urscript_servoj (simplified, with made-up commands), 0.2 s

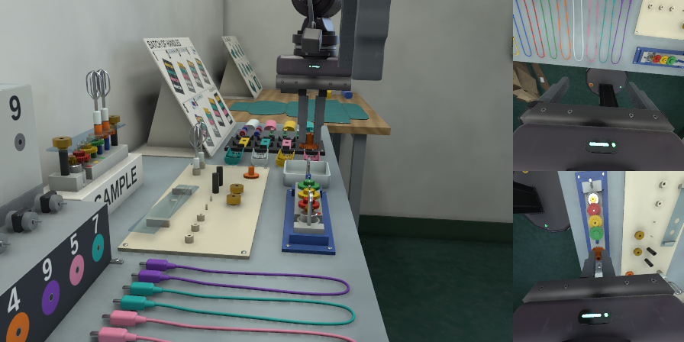R joints 98 47 -115 119 -71 -4 71, 391 -179 931, 0 0 -100, 100 -1 0, 11. L joints 153 18 -147 132 -33 29 -172, 366 131 1063, 0 0 -100, 0 -100 0, 110. Torso joints 786. Base. Camera 416 529 1082, 8 -95 -29, -100 -9 2
right: servoj([1.7139, 0.8125, -2.0014, 2.0766, -1.2340, -0.0760, 1.2407])
right: rq_move(229)
left: servoj([2.6772, 0.3168, -2.5610, 2.2991, -0.5804, 0.5070, -3.0104])
left: rq_move(0)
set_torso([0.786])
set_base([0.000, 0.000, 0.0000])

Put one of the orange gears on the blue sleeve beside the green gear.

right: servoj([1.7073, 0.8060, -2.0001, 2.0806, -1.2314, -0.0795, 1.2496])
right: rq_move(235)
left: servoj([2.6780, 0.3172, -2.5609, 2.2999, -0.5805, 0.5071, -3.0103])
set_base([0.000, 0.000, 0.0003])
